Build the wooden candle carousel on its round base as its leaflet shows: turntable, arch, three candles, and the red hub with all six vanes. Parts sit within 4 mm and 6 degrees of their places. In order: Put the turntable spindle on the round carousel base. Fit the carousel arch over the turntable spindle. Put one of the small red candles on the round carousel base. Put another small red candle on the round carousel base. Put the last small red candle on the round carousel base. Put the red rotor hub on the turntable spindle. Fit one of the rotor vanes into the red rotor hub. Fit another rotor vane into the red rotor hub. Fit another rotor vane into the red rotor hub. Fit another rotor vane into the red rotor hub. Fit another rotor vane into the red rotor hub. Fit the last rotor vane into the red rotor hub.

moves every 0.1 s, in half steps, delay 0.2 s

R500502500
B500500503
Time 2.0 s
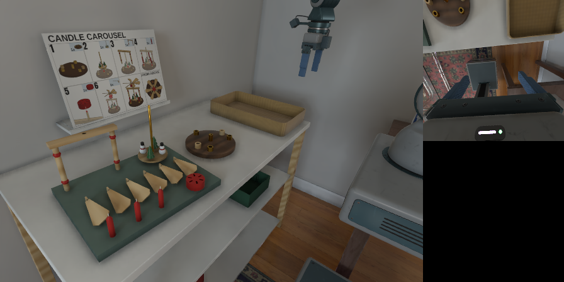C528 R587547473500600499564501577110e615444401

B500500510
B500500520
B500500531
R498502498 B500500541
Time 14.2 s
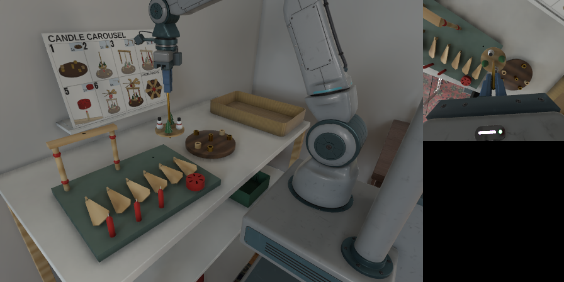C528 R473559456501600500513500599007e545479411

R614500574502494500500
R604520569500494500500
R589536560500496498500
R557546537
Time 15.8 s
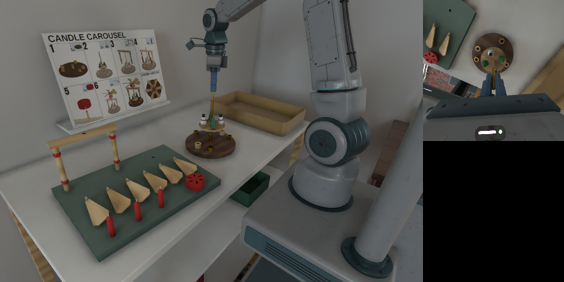C528 R505567477501600500508500600007e557476413

hold
R500504502498500502500
R500508502
R500512502
R498514500
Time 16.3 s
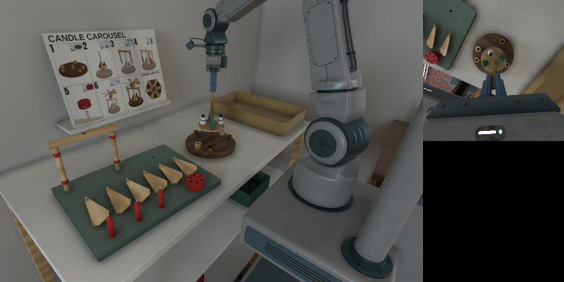C528 R505568477500600499508501600007e557477414

R500514500
R500512500
R500512500
R500514500
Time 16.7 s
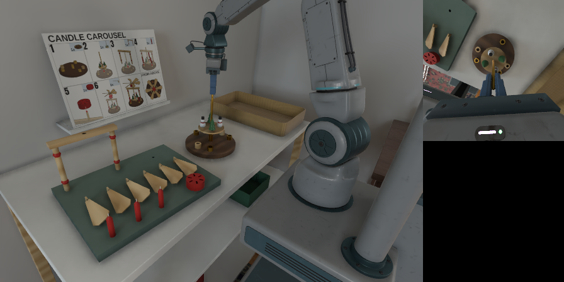C528 R505570477500600499508501600007e556477415

R500514500
R500512500
R500512500
R500512500
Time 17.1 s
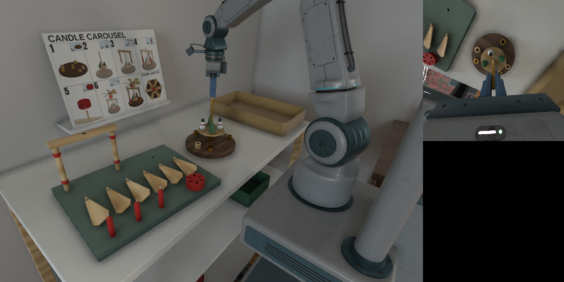C528 R505573477500600499508501600007e555477415

R500512502
R500512502
R500512500
R500512500
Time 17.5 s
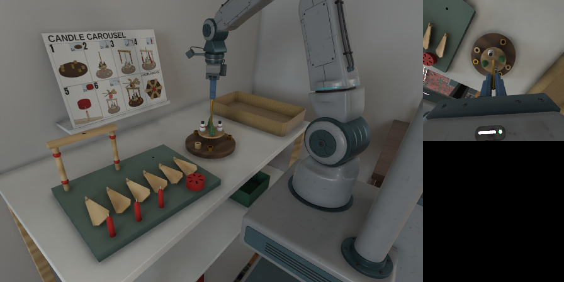C528 R505575477500600499508501600007e555478416

hold
hold
R500504500500500500523
hold
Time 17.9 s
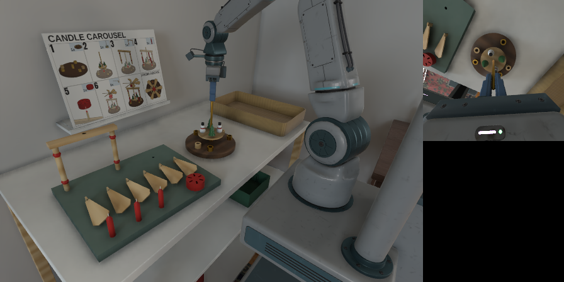C528 R505576477500600499508501600007e554478417

hold
hold
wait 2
R502480500
R500456500
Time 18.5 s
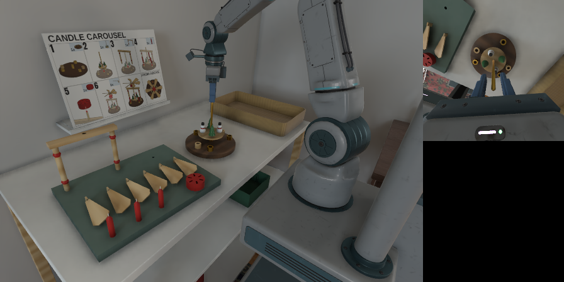C528 R505576477500600499508501600030e554478417

R498430498500498502500
R493416493500496500504
R479408482500492500500
R459412468500488500503
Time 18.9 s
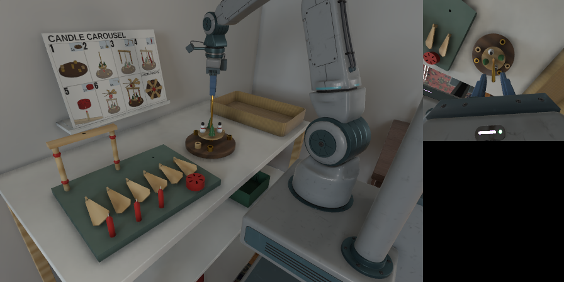C528 R504565477500600499507501600032e557476412

R434434450500480500500
R413458434500474498504
R398484425500470498500
R392500420500470500503
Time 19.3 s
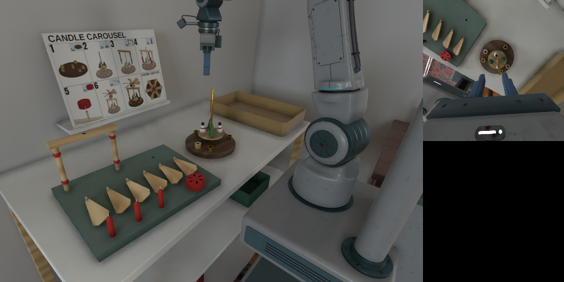C528 R493548469500600499495501600041e556475409

R394512421500470502500
R394520421500468502504
R394528421500468500500
R394532421500468500500
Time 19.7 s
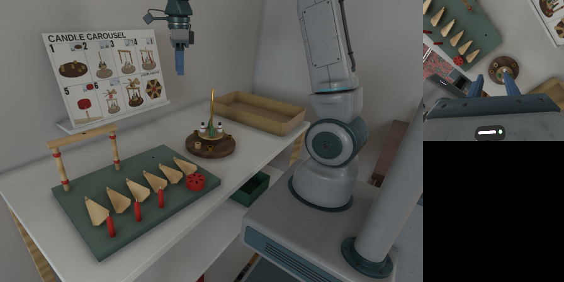C528 R471548452500600500473500596048e546478409

R396534421500470502500
R398536423500470502500
R398540425500468502500
R398546425500470500503
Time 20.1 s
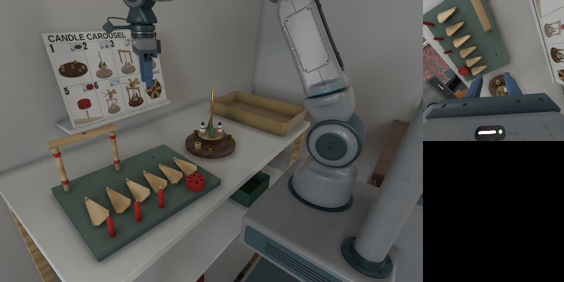C528 R448554435501600500451500587048e530486410

R400550425500472500500
R404554427500476502500
R415560436500482502500
R432560450500490502500
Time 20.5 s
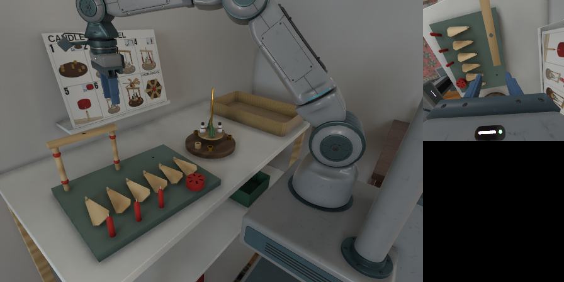C528 R427564419501600500433501575051e511500408

R458556470
R483544488
R498524498
R500510500
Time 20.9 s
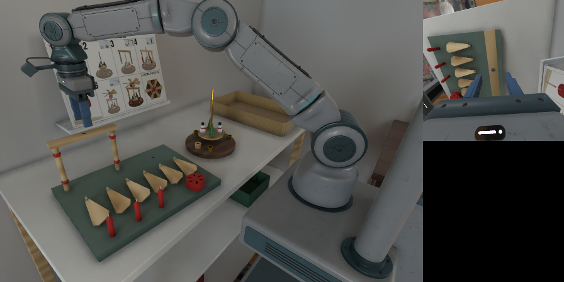C528 R414576409501600500429500570051e502510405

hold
hold
R502518500500500500495
R500534500500498500491
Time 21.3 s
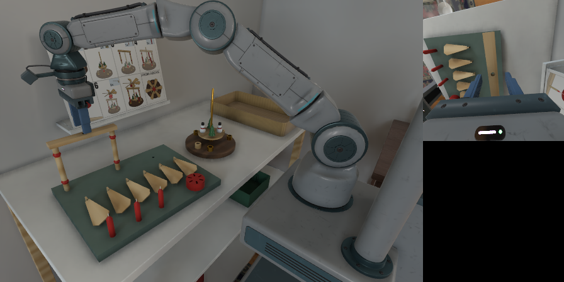C528 R414578409500600500429500570051e502511405

R500540500
R500534498
R502520498
R500510500
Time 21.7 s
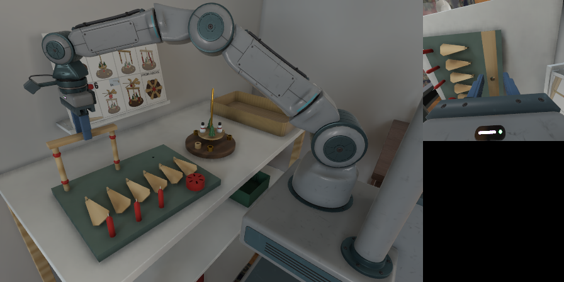C528 R414585409500600500428500570042e501512405

hold
hold
R500502500500500500460
R500502500500500500460
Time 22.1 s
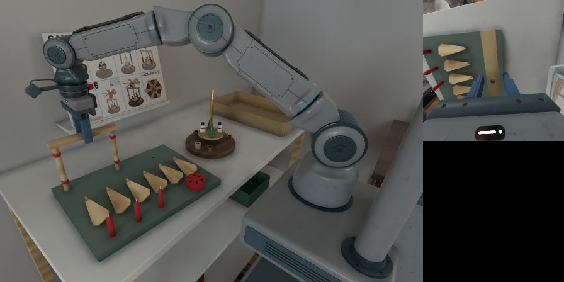C528 R414586409500600500428500570042e501512405

R502502500500500500476
hold
hold
hold
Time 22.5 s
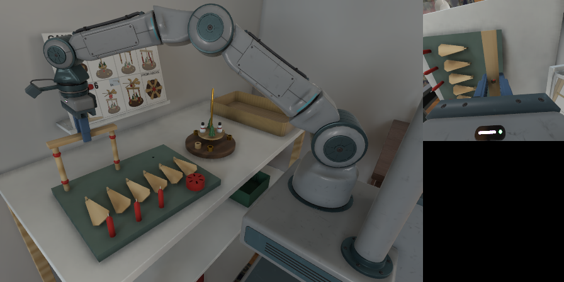C528 R414586409500600500428500570023e501512405

hold
R500480500
R502456504
R510432521
R522422544
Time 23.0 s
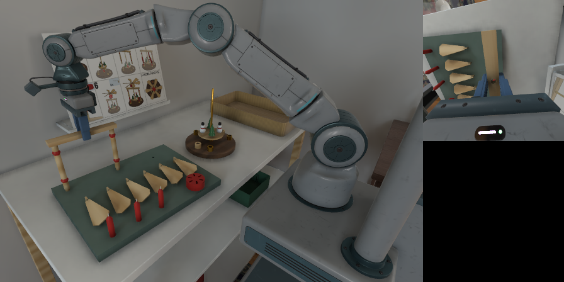C528 R414581409500600500428500570023e502511405

R540420568
R555426581500498500500
R571434588
R579442587500496498500
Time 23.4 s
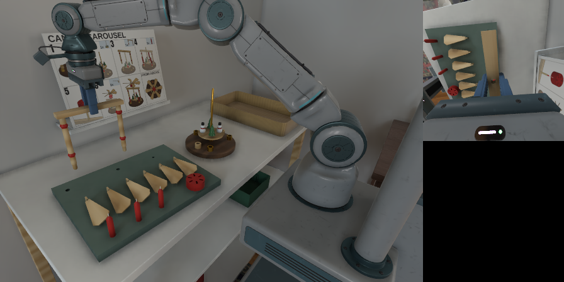C528 R422564422500600500428500569023e509503410

R585450586
R589456584500498500500
R593460582500498500500
R597464581502496500500
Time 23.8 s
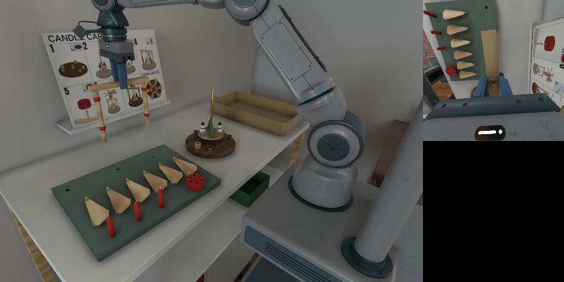C528 R439553441500600500426500568023e525492416

R600470579
R604474575500498498500
R608480574500498498500
R611488568500496498500
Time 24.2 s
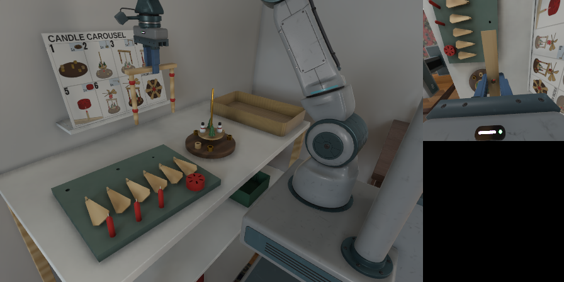C528 R461546458500600500425500566023e540484418

R615496562
R617506558500498500500
R614524550500498500500
R605542539500496498500
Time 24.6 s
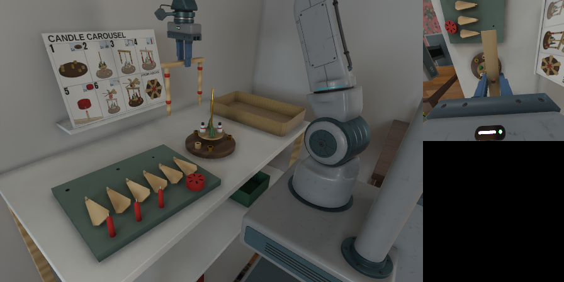C528 R485544472500600500424500564023e554478416

R580566525
R553580513
R528574504
R510556501
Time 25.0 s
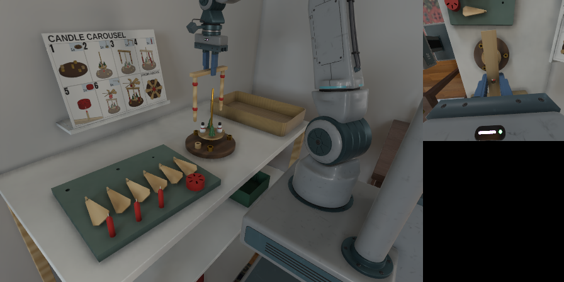C528 R503557477500600500422500563023e561476414

R502532500
hold
hold
hold
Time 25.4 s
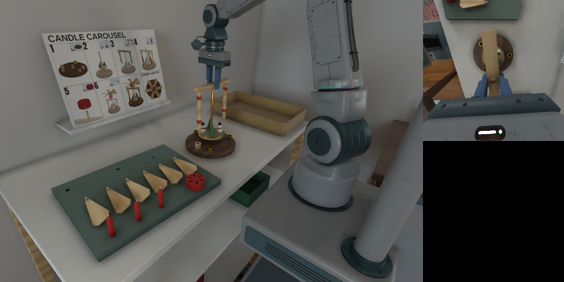C528 R505564478500600500423500563023e560476416

hold
R500506498500500502500
R500510498498500502500
R500512498
R500512500
R500514500
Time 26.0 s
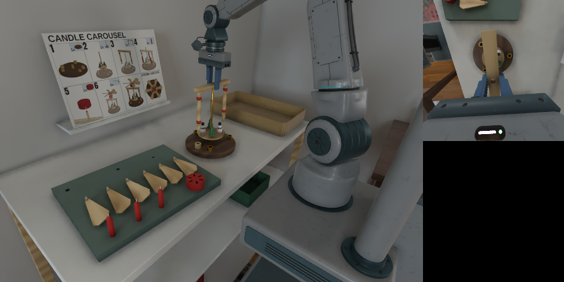C528 R504565477499600499423500563023e560477416

R500514500
R500514500
R500512500
R500512500
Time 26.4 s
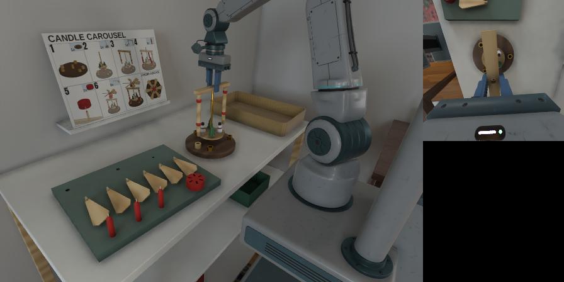C528 R504568477500600499423500563023e560477417

R500512500
R500512500
R500512500
R500514500
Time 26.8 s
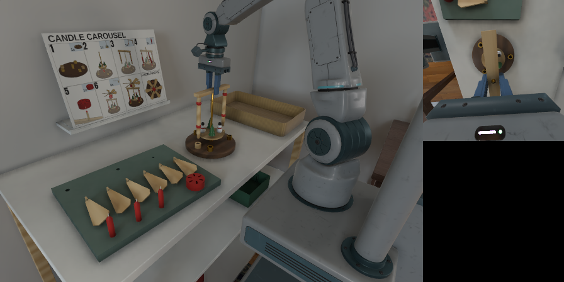C528 R504570477500600499423500563023e559477418

R500514500
R500512500
R500512500
R500512500
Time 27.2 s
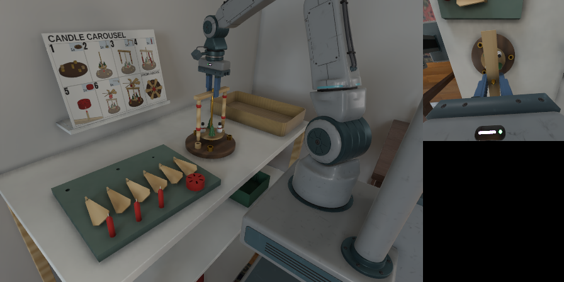C528 R504573477500600499423500563023e559478418

R500512500
R500512500
R500514500
R500514500
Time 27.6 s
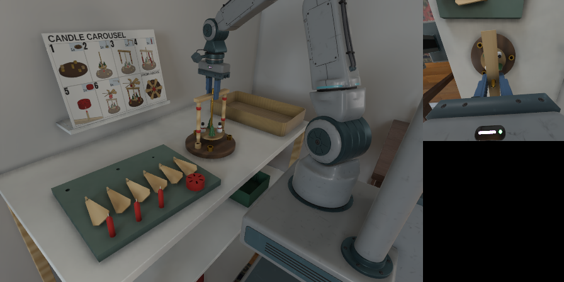C528 R504575477500600499423500563023e558478419

R500514498
R500512500
R500512500
R500512500
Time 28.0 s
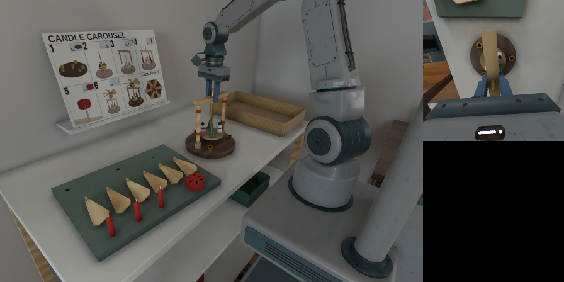C528 R504578477499600499423500563023e558479420

R502512500
R502508500
hold
R500502500
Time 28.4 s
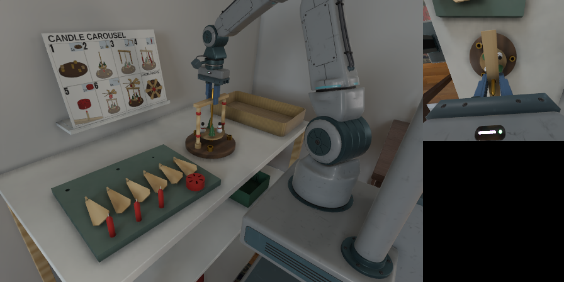C528 R504580477499600499423500563023e557479421

hold
R500502500500500500517
hold
hold
hold
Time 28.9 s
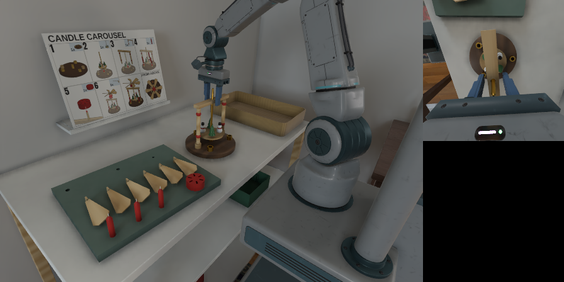C528 R504580477499600499423500563040e557479421

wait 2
R500480500
R500454498
R500420496
R500398496500498500497
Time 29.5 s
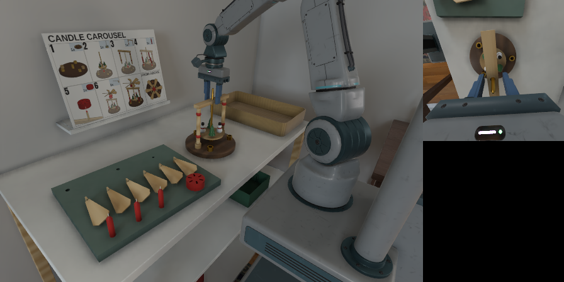C528 R504575477499600499422500563040e559478419

R499380494502498498500
R497374486502496496500
R492374471504494496500
R488382457504494496500
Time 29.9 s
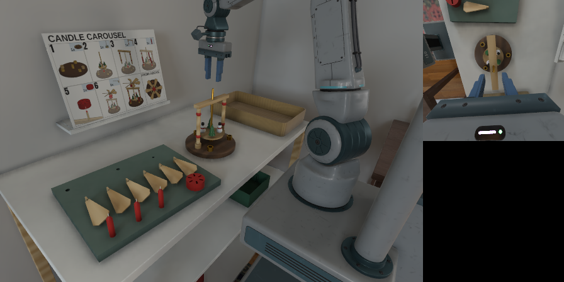C528 R504550476500600500421500562037e562474411

R479406436505494494500
R471438417505494494497
R465476397504494496500
R460508382506492497500
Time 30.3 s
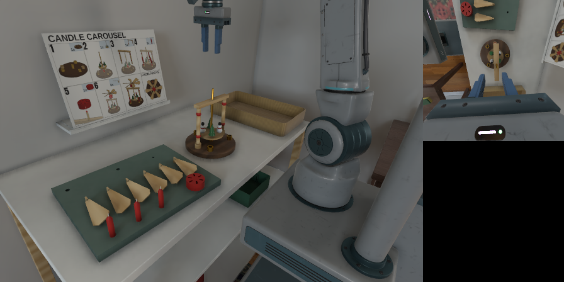C528 R500529463503600504419500558034e564472401

R460534382506492497500
R460552386506492497497
R461566390504494496500
R461572392504492496500
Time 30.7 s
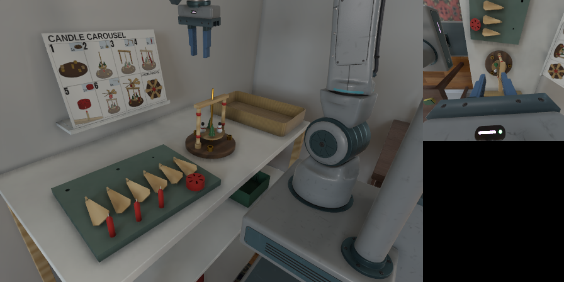C528 R491534438505599510415499553031e567470392

R463578396504492496500
R464584401506492497500
R466588405506492499500
R466592407506492499500
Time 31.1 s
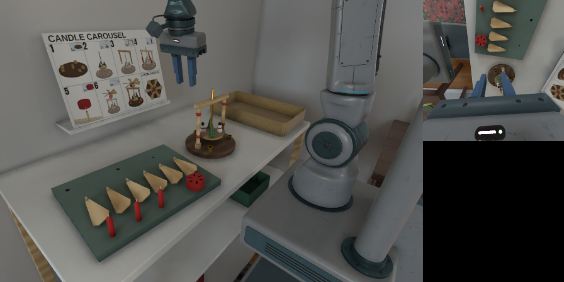C528 R483550415508599514413500549031e563471392

R468596411504494498500
R469600415504494498500
R473604421504494498500e420528521
R474608428504494498500
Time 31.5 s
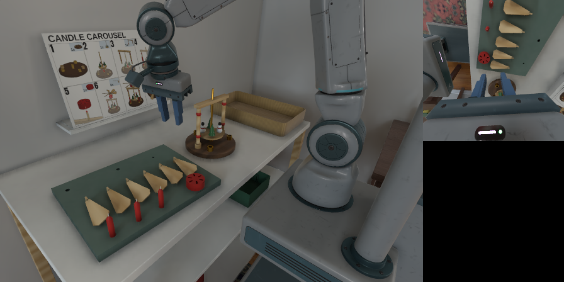C528 R476571396509598519410500544031e549474395

R477612442
R482610454500496500500
R490590475
R497562490
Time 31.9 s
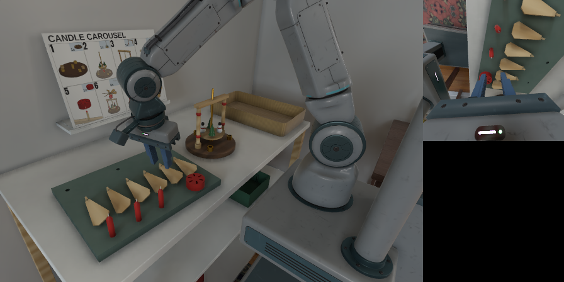C528 R472594383510597522409500541031e530483398

R500532498
hold
hold
hold
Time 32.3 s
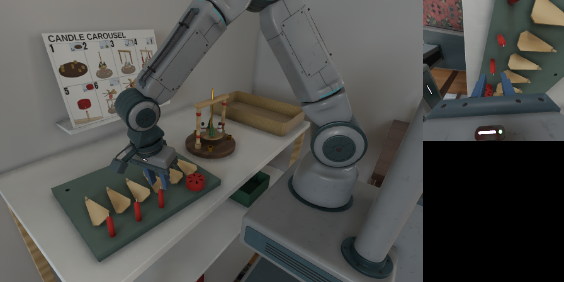C528 R471602382510597522409500541031e524487398

hold
R502514502500500500497
R502526502500500500496
R500538500
R500540500500502500500
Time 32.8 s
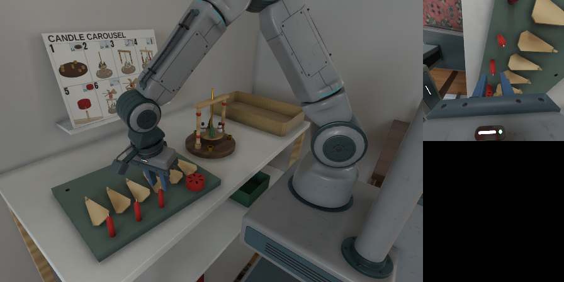C528 R472605382510597522409500541027e523488398

R502538502
R502530502498500498500
hold
R500506500500500500500
